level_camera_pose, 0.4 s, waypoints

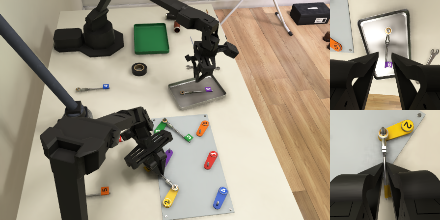R -5 783 437, 32 88 -34, -72 -1 -69, 5. L 126 715 779, -10 99 -4, -13 3 99, 24. Camera 801, 1 75 66, 100 -1 0
R499696359532588466428499431005 L531679445490599496487503599024

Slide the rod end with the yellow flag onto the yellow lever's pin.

R499696359532589466428499430000
